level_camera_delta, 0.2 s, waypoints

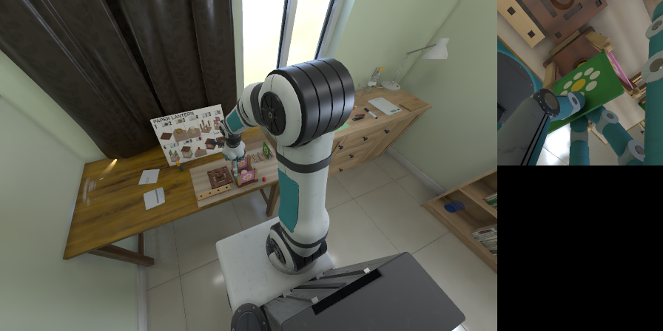R -67 650 525, -1 98 18, 92 -6 38, 1, tips 0 -6 146, 95 -31 143, 6 7 147, -6 7 147, -90 -29 145. Base. Head -22 53. Camera 1621, 0 80 60, 100 0 0

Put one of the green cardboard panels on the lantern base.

R502502504492500497499t500508495i504499497m493493494r507494495l500500500 B500500500
